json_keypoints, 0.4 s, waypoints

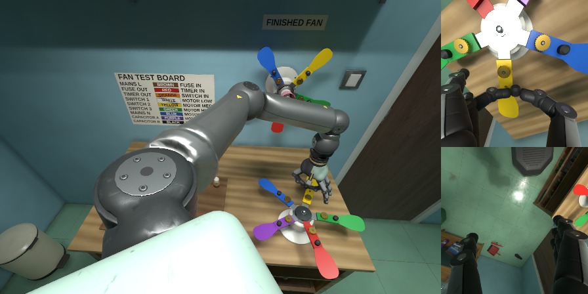R 523 -270 459, 0 0 -100, 0 100 0, 126, tips 0 -75 145, 23 74 147, 0 74 147, -23 74 147. L 605 341 148, 2 -3 -100, -45 89 -3, 12, tips 0 17 129, 23 -82 143, 0 -12 131, -23 -82 143. Base. Head 64 42. Camera 94 75 790, 32 66 -67, 90 -44 0
{"right": {"points": [523.1, -270.0, 578.6, 522.8, -343.2, 458.7, 522.9, -197.1, 458.5], "thumb": [0.0, -75.3, 145.1], "index": [23.0, 73.6, 146.7], "middle": [0.0, 73.6, 146.7], "ring": [-23.0, 73.6, 146.7]}, "left": {"points": [602.9, 344.5, 268.1, 598.3, 355.4, 147.7, 612.4, 327.2, 148.7], "thumb": [0.0, 17.0, 129.0], "index": [23.0, -82.1, 142.6], "middle": [0.0, -12.3, 130.6], "ring": [-23.0, -82.4, 143.4]}, "base": [0.0, 0.0, 0.000], "head": [1.114, 0.739]}

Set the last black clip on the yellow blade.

{"right": {"points": [522.7, -270.5, 578.6, 522.5, -343.7, 458.7, 522.6, -197.6, 458.5]}, "left": {"points": [629.3, 331.8, 253.8, 627.5, 337.9, 133.5, 638.3, 321.0, 134.2], "thumb": [0.0, 14.1, 127.7], "index": [23.0, -86.1, 141.1], "middle": [0.0, -7.8, 128.6], "ring": [-23.0, -86.4, 140.9]}, "base": [-0.1, 0.1, 0.000]}
